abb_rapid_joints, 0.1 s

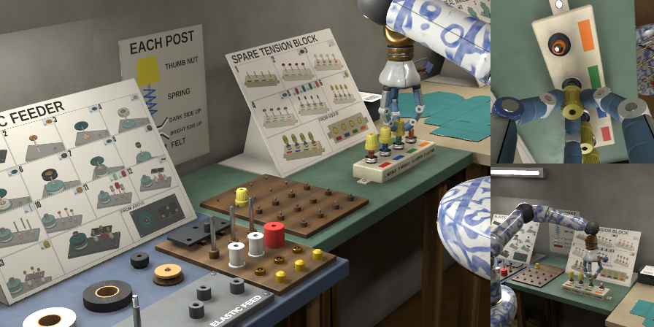R joints 5 65 -72 89 63 75 153, 420 -372 91, -1 1 -100, -52 86 1, 18, tips 0 -17 146, 15 9 147, -14 9 146. Torso joints 519. Base. Camera -34 1266 582, 44 -84 -32, -89 -45 -4
MoveAbsJ [4.9,64.7,-71.9,88.5,62.8,74.7,153.3], vmax, fine, tool0;
g_MoveTo 18.1;
Set_thumb [0.0,-17.1,146.1];
Set_index [15.0,9.0,146.5];
Set_middle [-14.0,9.0,146.1];
Set_torso [519.5];
Set_base [0.0,0.0,0.0];

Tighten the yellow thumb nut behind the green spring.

MoveAbsJ [4.6,64.1,-71.7,89.0,62.5,73.9,150.7], vmax, fine, tool0;
g_MoveTo 18.2;
Set_thumb [0.0,-18.2,146.2];
Set_index [16.1,9.5,146.6];
Set_middle [-14.9,9.5,146.1];
Set_base [-0.1,0.0,0.0];
